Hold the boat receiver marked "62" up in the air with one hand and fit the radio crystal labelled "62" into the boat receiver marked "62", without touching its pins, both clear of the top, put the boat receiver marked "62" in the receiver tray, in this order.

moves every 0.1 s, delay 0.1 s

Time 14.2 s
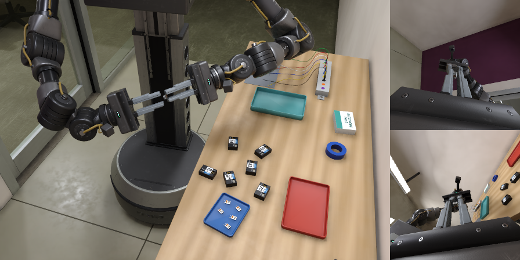C544 R478649435594473519532585459017e388641477 L480650437411509455470415542010e581654517

R504500500e504499500 L500501500500500500497
R502500501e502500500 L499501501500500500497
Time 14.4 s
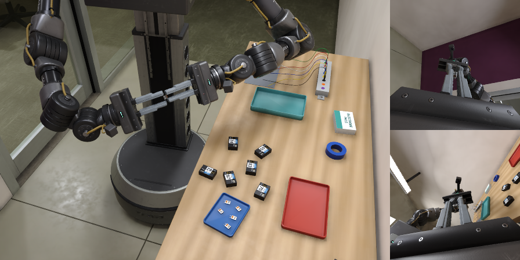C544 R480649435594473519532585459017e389640477 L480650437411509455470415542010e581654517

L499501501500500500497
hold
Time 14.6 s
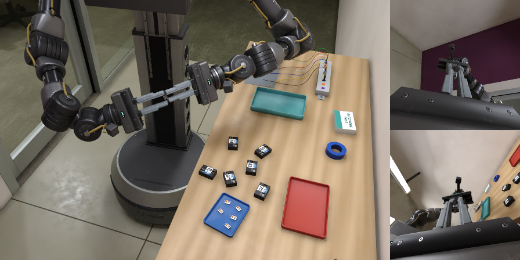C544 R480648435594473519532585459017e389641477 L480649437411509455470415542010e581654517

L500501500500500500497
R500501500500500500483
hold
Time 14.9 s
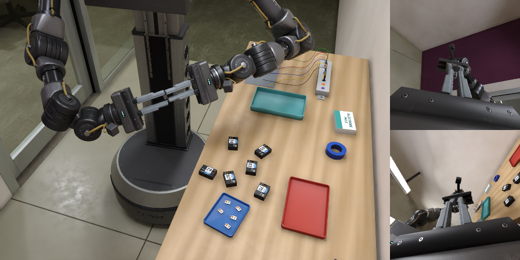C544 R480648435594473519532585459017e389641477 L480650437411509455470415542010e581654517

hold
L500501500500500500497
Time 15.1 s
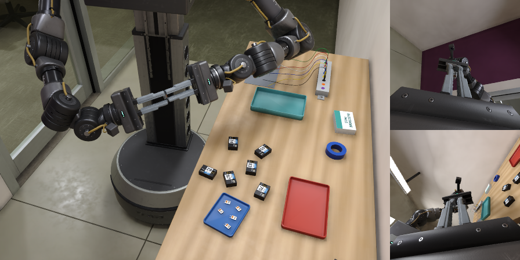C544 R480648435594473519532585459010e389641477 L480650437411509455469415542010e581654517

hold
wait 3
L500501500500500500511
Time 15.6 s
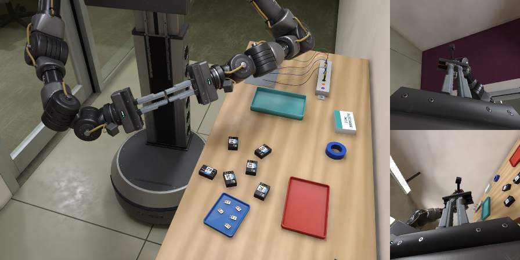C544 R480648435594473519532585459010e389641477 L480650437411509455469415542010e581654517

hold
hold
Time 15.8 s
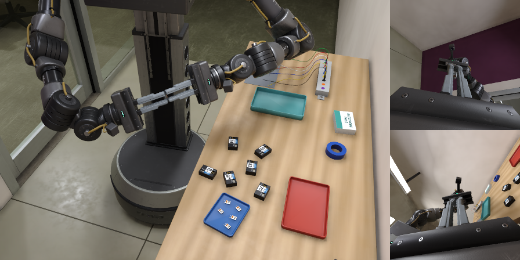C544 R480648435594473519532585459010e389641477 L480650437411509455469415542021e581654517

hold
L501501501
L503500502
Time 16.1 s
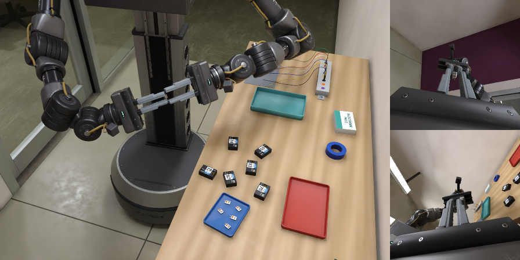C544 R480648435594473519532585459010e389641477 L480650437411509455469415542021e581654517

L508499503500500500532
L515498506
